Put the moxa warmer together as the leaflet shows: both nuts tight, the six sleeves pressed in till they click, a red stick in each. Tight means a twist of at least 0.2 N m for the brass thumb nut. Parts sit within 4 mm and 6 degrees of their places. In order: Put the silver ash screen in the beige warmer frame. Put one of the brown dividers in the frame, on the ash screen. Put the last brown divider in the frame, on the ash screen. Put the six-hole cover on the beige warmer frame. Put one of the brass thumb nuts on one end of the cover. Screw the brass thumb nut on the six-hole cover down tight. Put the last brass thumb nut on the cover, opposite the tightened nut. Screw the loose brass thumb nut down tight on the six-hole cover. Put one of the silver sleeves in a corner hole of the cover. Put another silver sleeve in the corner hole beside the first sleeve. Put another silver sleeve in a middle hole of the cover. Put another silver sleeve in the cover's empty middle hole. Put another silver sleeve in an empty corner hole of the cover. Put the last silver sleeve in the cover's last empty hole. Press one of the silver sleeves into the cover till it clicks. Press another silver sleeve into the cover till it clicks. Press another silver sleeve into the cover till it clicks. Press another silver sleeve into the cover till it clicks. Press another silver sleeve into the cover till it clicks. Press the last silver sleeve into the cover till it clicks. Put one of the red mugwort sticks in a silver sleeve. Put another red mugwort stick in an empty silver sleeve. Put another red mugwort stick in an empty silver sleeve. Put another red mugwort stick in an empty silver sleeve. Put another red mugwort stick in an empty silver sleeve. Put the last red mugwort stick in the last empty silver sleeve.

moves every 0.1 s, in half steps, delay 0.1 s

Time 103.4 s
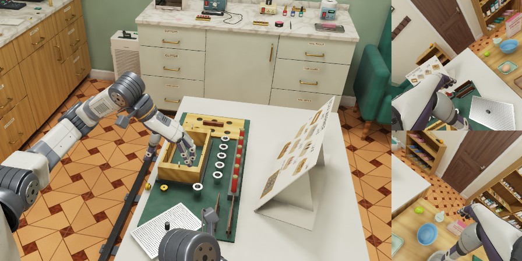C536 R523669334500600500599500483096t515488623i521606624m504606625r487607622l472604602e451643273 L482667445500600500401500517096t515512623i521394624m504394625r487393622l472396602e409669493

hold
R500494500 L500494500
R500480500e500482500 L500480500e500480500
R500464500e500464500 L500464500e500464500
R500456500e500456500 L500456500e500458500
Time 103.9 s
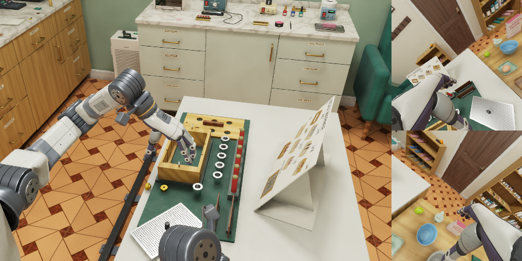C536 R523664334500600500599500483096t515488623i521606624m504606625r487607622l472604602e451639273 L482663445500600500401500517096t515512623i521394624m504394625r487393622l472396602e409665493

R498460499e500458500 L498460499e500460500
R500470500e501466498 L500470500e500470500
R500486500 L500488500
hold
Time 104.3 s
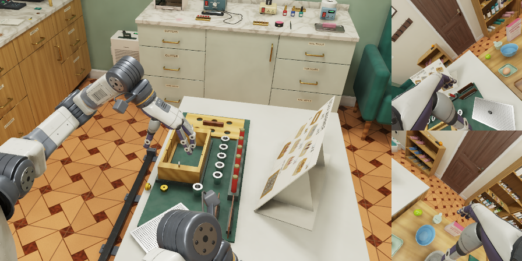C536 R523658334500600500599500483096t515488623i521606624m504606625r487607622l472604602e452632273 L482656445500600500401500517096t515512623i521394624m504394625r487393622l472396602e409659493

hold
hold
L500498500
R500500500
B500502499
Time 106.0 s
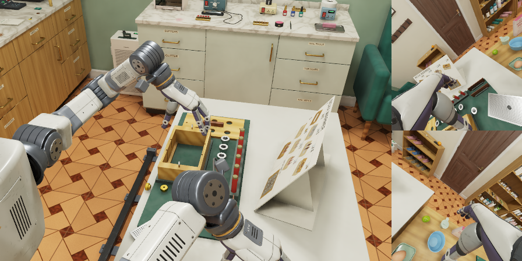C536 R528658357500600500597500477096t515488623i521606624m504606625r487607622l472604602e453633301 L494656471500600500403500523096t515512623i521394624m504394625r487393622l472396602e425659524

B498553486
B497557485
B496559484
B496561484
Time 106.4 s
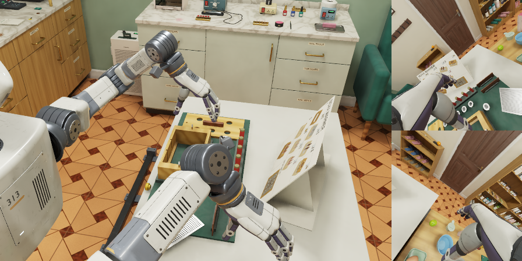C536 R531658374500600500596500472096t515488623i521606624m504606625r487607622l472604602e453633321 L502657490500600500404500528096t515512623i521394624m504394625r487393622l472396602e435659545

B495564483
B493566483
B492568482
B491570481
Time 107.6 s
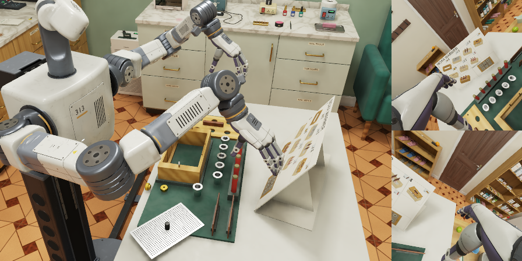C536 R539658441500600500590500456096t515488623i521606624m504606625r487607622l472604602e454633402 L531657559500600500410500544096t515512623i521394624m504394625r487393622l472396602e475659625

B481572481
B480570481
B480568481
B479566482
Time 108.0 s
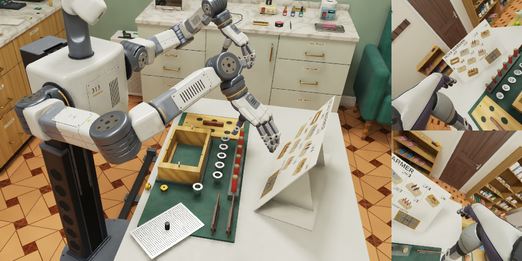C536 R541658464500600500587500451096t515488623i521606624m504606625r487607622l472604602e454633430 L540657583500600500413500549096t515512623i521394624m504394625r487393622l472396602e488659652

B479565482
B479563482
B478559483
B478557484
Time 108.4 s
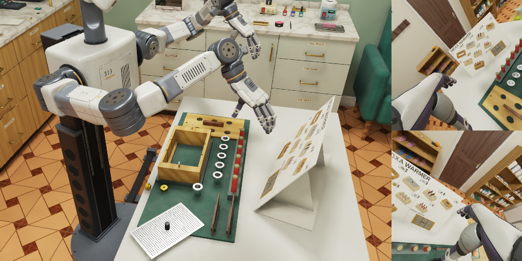C536 R543658485500600500585500447096t515488623i521606624m504606625r487607622l472604602e453633455 L548657603500600500416500553096t515512623i521394624m504394625r487393622l472396602e499659675

B479555484
B480551485
B480548486
B480545487
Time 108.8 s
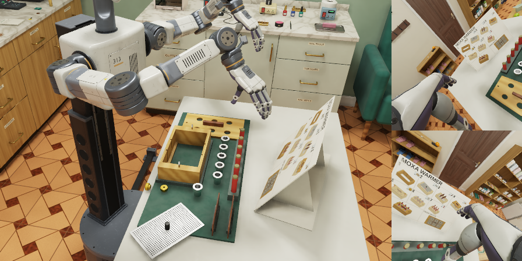C536 R544658503500600500582500443096t515488623i521606624m504606625r487607622l472604602e453633478 L555657621500600500418500557096t515512623i521394624m504394625r487393622l472396602e509659695

B482541488
B483539489
B484535490
B485530491
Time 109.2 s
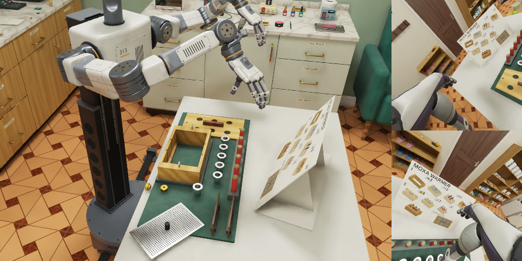C536 R544658517500600500580500440096t515488623i521606624m504606625r487607622l472604602e453633495 L559657634500600500420500560096t515512623i521394624m504394625r487393622l472396602e516659710

B487526492
B489524493
B490520494
B492516495
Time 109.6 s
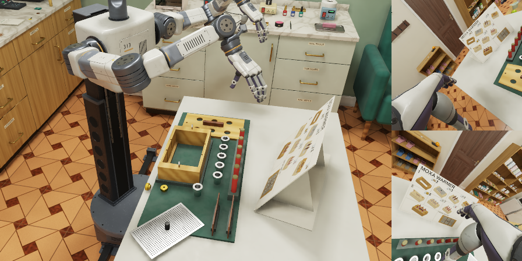C536 R544658525500600500579500438096t515488623i521606624m504606625r487607622l472604602e452633505 L562657643500600500421500562096t515512623i521394624m504394625r487393622l472396602e520659719

B494512496
B496508498
B498504499
hold
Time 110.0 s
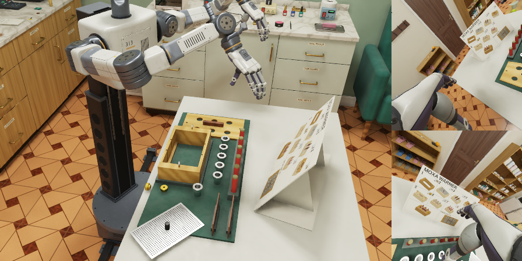C536 R544658528500600500578500438096t515488623i521606624m504606625r487607622l472604602e452633509 L563657646500600500422500562096t515512623i521394624m504394625r487393622l472396602e522659722

hold
hold
hold
hold
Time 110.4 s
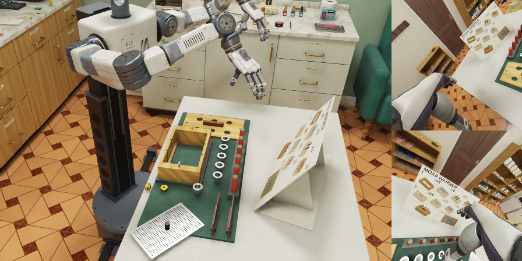C536 R544658528500600500578500438096t515488623i521606624m504606625r487607622l472604602e452633509 L563657645500600500422500562096t515512623i521394624m504394625r487393622l472396602e522659722

E493500
E472499
E441499
E408498
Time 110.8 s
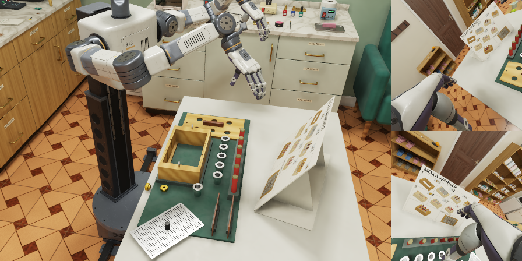C536 R544658528500600500578500438096t515488623i521606624m504606625r487607622l472604602e452633509 L563657645500600500422500562096t515512623i521394624m504394625r487393622l472396602e522659722

E380497
E362497
E354497
E358497
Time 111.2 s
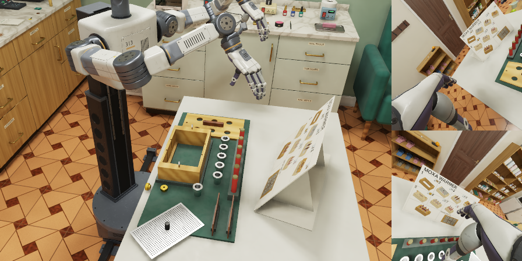C536 R544658528500600500578500438096t515488623i521606624m504606625r487607622l472604602e452633509 L563657645500600500422500562096t515512623i521394624m504394625r487393622l472396602e522659722

E374497
E401498
E437499
hold
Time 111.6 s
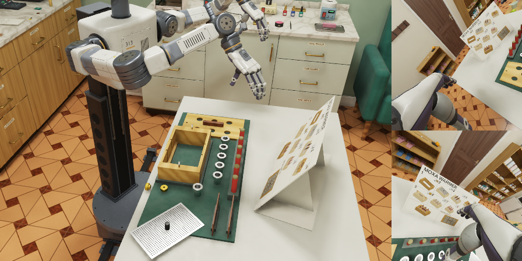C536 R544658528500600500578500438096t515488623i521606624m504606625r487607622l472604602e452633509 L563657645500600500422500562096t515512623i521394624m504394625r487393622l472396602e522659722

hold
hold
hold
hold
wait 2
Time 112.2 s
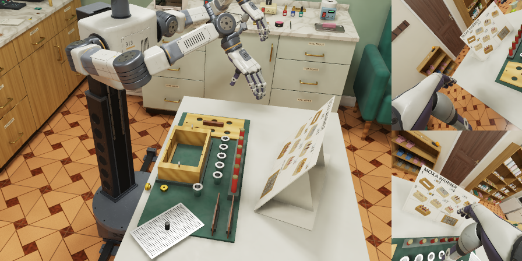C536 R544658528500600500578500438096t515488623i521606624m504606625r487607622l472604602e452633509 L563657645500600500422500562096t515512623i521394624m504394625r487393622l472396602e522659722

Rm500497500
Ri498500500m500480498r500487501l500497502
Ri496500500m501453483r500460494l502476507
Ri495500500m502444459r502439468l506444494
Rm502459454r503448451l507438465
Ri498500500m502483466r502474452l505460454
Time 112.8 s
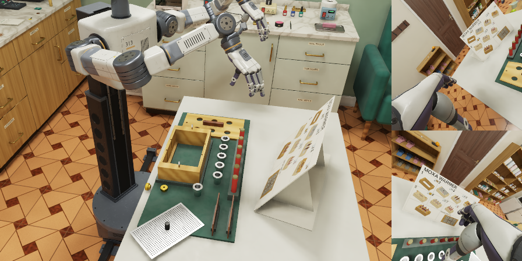C536 R544658528500600500578500438075t515488623i517605624m505552598r488554605l475563606e452633509 L563657645500600500422500562096t515512623i521394624m504394625r487393622l472396602e522659722

Rr501495473l502489463
Rr500500490l500500487
Rl501500497
Rr500500499l501500498
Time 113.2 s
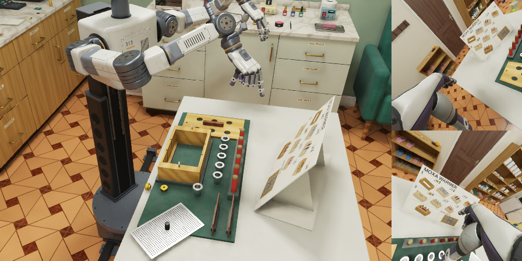C536 R544658528500600500578500438072t515488623i516605624m507543575r490540567l479538562e452633509 L563657645500600500422500562096t515512623i521394624m504394625r487393622l472396602e522659722

R501502506506500499500l501500498
R502506511511500498500
R504510519518498495500l500501499e493502493
R505510528525498495500e493504493
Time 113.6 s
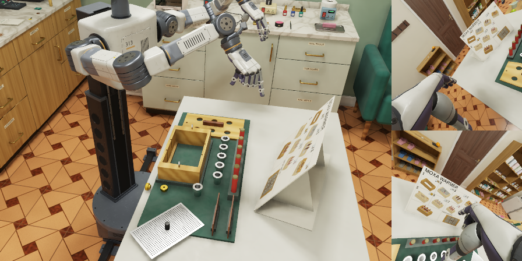C536 R545659530501600506578503438072t515488623i516605624m507543575r490540566l479538561e452633508 L563657645500600500422500562096t515512623i521394624m504394625r487393622l472396602e522659722

R505508535532500492500e494510491
R505508542539500492500e491514489
R505504547547502491500e486512486
R506498552554504491500e484516484
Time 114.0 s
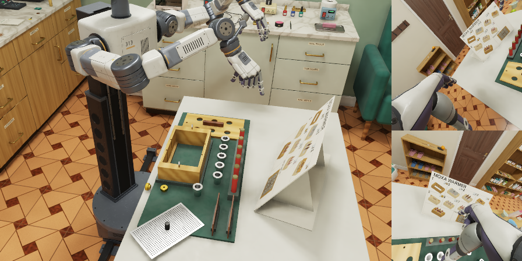C536 R546660539506595531579514440072t515488623i516605624m507543575r490540566l479539560e450636506 L563657645500600500422500563096t515512623i521394624m504394625r487393622l472396602e522659722

R503490557562506491500e487522484
R501478559569508494500e485524483
R501464556577510494500e479520481
R501452552584514496500e479524481
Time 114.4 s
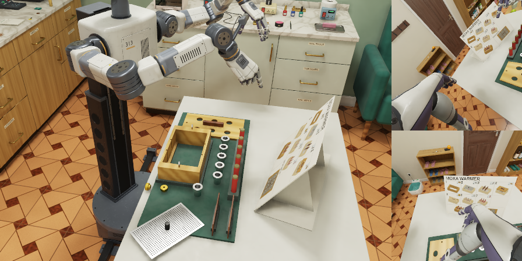C536 R547656553514570570577536448072t515488623i516605624m507543575r490540566l479539560e446640502 L563656645500600500422500562096t515512623i521394624m504394625r487393622l472396602e522659722

R499438540589516500500e479530481
R499424526594520503500e473530479
R498416506599522506500e473528479
R501408484606524511500e470532480 Le500498500
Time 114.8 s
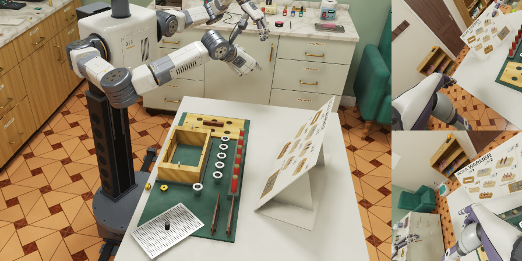C536 R548640562526512596571565472072t515488623i516605624m507543575r490540566l479539560e441646498 L563657645500600500422500563096t515512623i521394624m504394625r487393622l472396602e522659722

R503406459608524515500e470532480
R504416433610524519500e469532482
R506422408615526522500e466532482
R507444386616526525500e463534483
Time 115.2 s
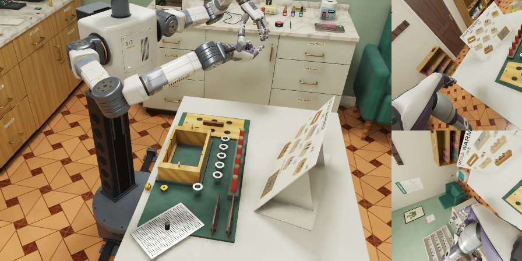C536 R549618550546445570561577520072t515488623i516605624m507543575r490540566l479539560e434652494 L563657645500600500422500563096t515512623i521394624m504394625r487393622l472396602e522659722

R505464371616524528500e462532484
R503488360618522529500e466530487
R501514356617522530500
R497544358613522533500
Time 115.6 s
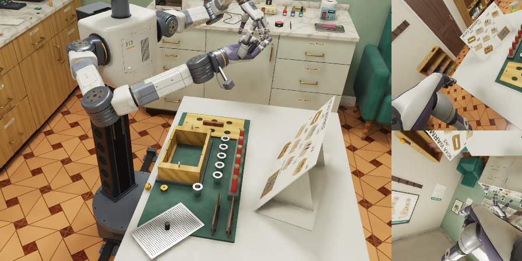C536 R551611519567426499555549568072t515488623i516605624m507543575r490540566l479539560e426657491 L563656645500600500422500562096t515512623i521394624m504394625r487393622l472396602e522659722

R488568350615526534500
R472592330618532536500
R448614316621540535500
R425624324619546531500
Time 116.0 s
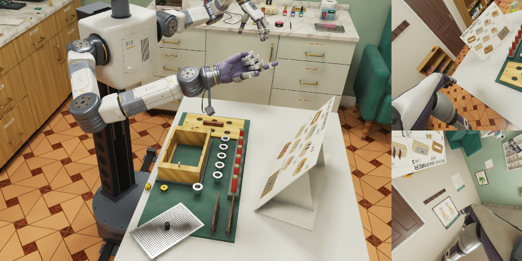C536 R547629482573476436565498576072t515488623i516605624m507543575r490540566l479539560e415659488 L563657646500600500422500562096t515512623i521394624m504394625r487393622l472396602e522659722

R410628350613550525500e436492488
R397624378608552522500e436490491
R390614405600554516500e444490494
R388608430592554514500e445492496
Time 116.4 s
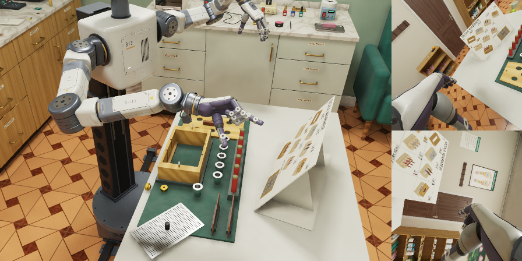C536 R526659451544549425589465529072t515488623i516605624m507543575r490540566l479539560e401657486 L563657645500600500422500562096t515512623i521394624m504394625r487393622l472396602e522659722

R389598450584552511500e449486497
R394582467575550510500e452488499
R402568480568548510500e460494502
R413556492559542509500e464496503
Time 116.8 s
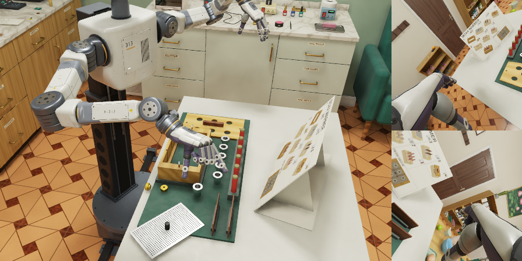C536 R501681442515589458592472472072t515488623i516605624m507543575r490540566l479539560e390656486 L563656645500600500422500562096t515512623i521394624m504394625r487393622l472396602e522659722

R423546499549538509500e470490502
R434538501540534508500
R449526504533526505500
R462520506525520505500
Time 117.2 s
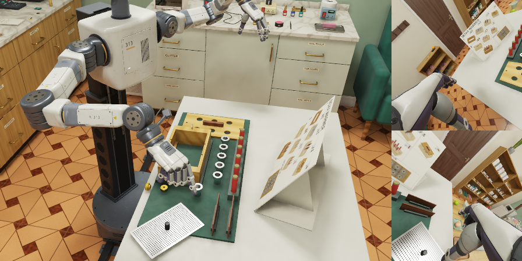C536 R485691443503599489581491441072t515488623i516605624m507543575r490540566l479539560e384655486 L563657645500600500422500563096t515512623i521394624m504394625r487393622l472396602e522659723

R473514504517514504500
R486508503509508504500
R494502501
R500500500500500500500
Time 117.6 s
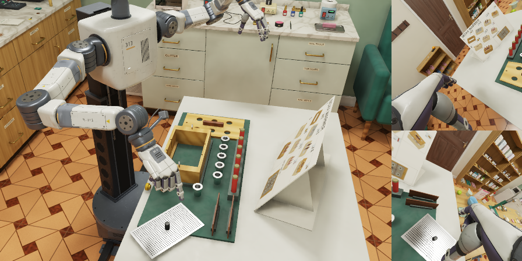C536 R480693445500600500575500434072t515488623i516605624m507543575r490540566l479539560e383655487 L563656645500600500422500562096t515512623i521394624m504394625r487393622l472396602e522659723

R500500500
hold
Rt500506502i499494502
R500506500t500512501i499489501
R499514497i500488501
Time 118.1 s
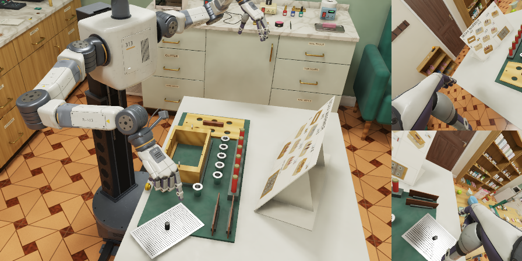C536 R479693445500600500575500434068t515490624i515603625m507543575r490540566l479539560e383655487 L563657645500600500422500562096t515512623i521394624m504394625r487393622l472396602e522659723

R499520497t500511500i500489500
R499524497t500510500i500489500
R501526498t500513500i500488500
R500532500t500513500i500488500
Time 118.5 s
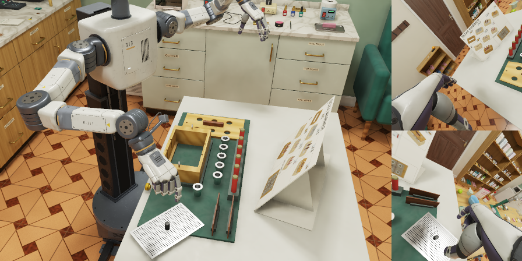C536 R479698444500600500575500434045t515505625i515587626m507543575r490540566l479539560e383657487 L563657645500600500422500562096t515512623i521394624m504394625r487393622l472396602e522659723

R500534500t500511500i500488500e500502500
R498534499t500510500i500488500
R498534499t500509500i500495500
R500538500t500504500i500498500
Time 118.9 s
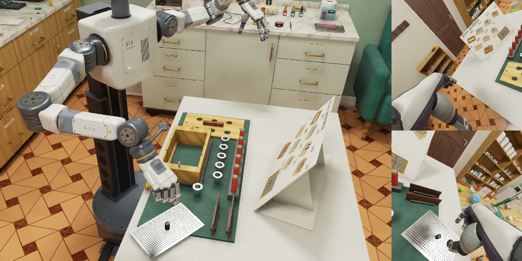C536 R479705444500600500575500434024t515519625i515572626m507543575r490540566l479539560e382658487 L563657645500600500422500562096t515512623i521394624m504394625r487393622l472396602e522659722

R501536498t501510498i502487497m500500498r500500499l500500499
R501536498t500503500i500497500m499500500r500499500
R500534500t501513497i502487497m500500498r500500499
R499532502t499499500i499503501m500500501r500500501
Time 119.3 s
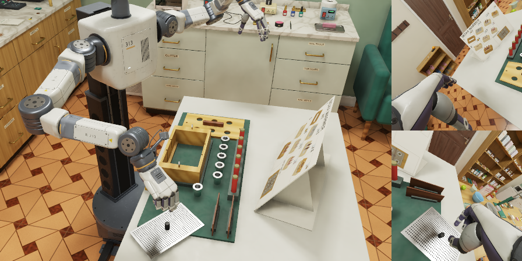C536 R479713444500600500575500434012t516527624i516565625m506543574r490540566l479539559e383660487 L563657645500600500422500562096t515512623i521394624m504394625r487393622l472396602e522659722

R499530502t499497501i499504501l500500501
R500528500
R502526501
R500524500
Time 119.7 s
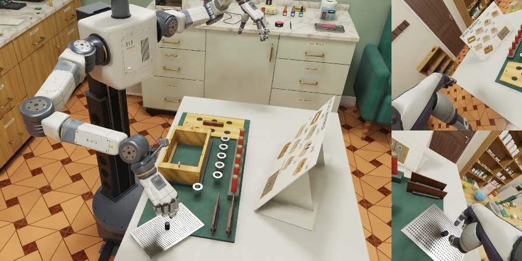C536 R479719444500600500575500434016t515525625i515568626m507543574r490540566l478539560e383662487 L563657645500600500422500562096t515512623i521394624m504394625r487393622l472396602e522659722

R500520500
R500518500
R500516500
R500514500
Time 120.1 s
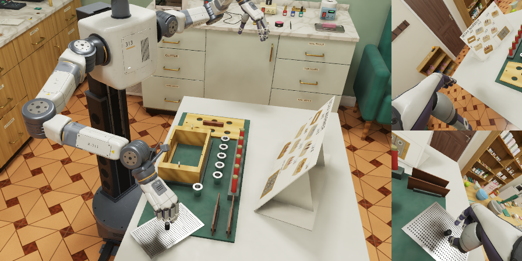C536 R479724444500600500575500434016t515524625i515568626m507543575r490540566l478539560e383664487 L563657645500600500422500562096t515512623i521394624m504394625r487393622l472396602e522659722

R500510500
R500508500
hold
R500502500
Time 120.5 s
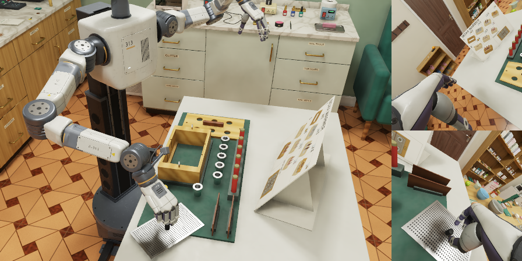C536 R479726444500600500575500434016t515524625i515568626m507543575r490540566l478539560e384665488 L563657645500600500422500562096t515512623i521394624m504394625r487393622l472396602e522659722

hold
hold
R499516497
R499530497502500501500
R499534497
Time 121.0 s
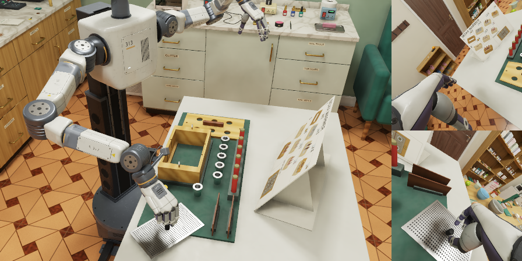C536 R479728444500600500575500434016t515524625i515568626m507543575r490540566l478539560e384666488 L563657646500600500422500562096t515512623i521394624m504394625r487393622l472396602e522659722

R501526498
R500514500
hold
hold
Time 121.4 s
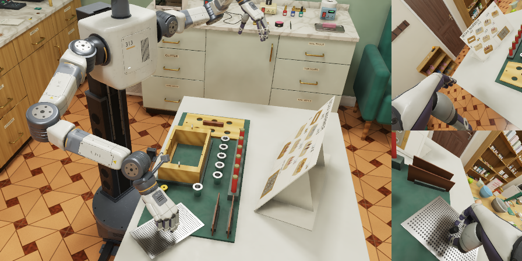C536 R479732444500600501575501434016t515524625i515568626m507543575r490540566l478539560e385667488 L563657645500600500422500562096t515512623i521394624m504394625r487393622l472396602e522659722

R500500500
R500500500t500507500i500494500
hold
Rt500507500i500494500
Rt500506500i500494500
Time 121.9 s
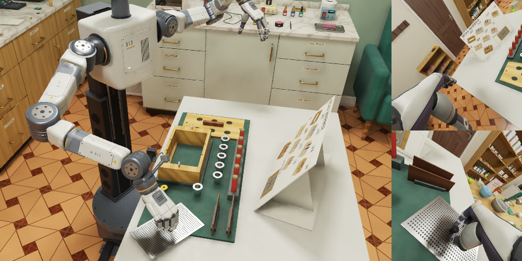C536 R479732444500600501575501434007t515531625i515563626m507543575r490540566l478539560e385667488 L563657645500600500422500562096t515512623i521394624m504394625r487393622l472396602e522659722

Rt500506500i500494500
Rt500501500i501494500
Rt501505498i501495498r500500499l501500499
Rt501510496i502490496m500500497r500500497l501501498
Rt502516494i503486494l501500497
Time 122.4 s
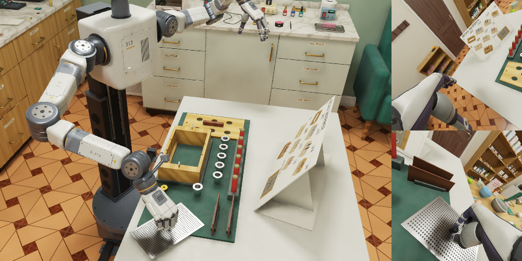C536 R479732444500600501575501434004t515532625i516559626m507543574r490540566l479539560e385667488 L563657645500600500422500562096t515512623i521394624m504394625r487393622l472396602e522659722

Rt501516495i502486495m500500497r500500497
R500494500m500500497r500500497l501500497
R502468501500498500500m500500497r500500497e494482498
R501438506500496500500t502515495m500500497r500500497l501500498e491470496
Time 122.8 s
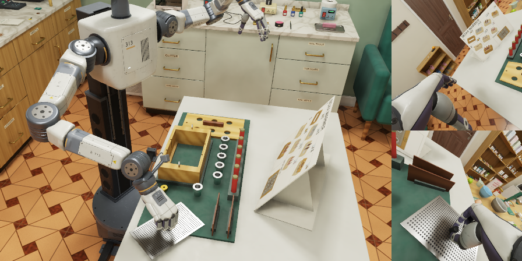C536 R479732444500600501575501434002t515534624i516559625m507544570r490540562l479539556e385666488 L563657645500600500422500562096t515512623i521394624m504394625r487393622l472396602e522659722

R503416524500490500500m500500497r500500497l500500498
R506410548500486500500
R511420570500482500500m500500497r500501497l500500498
R514436587500478500500
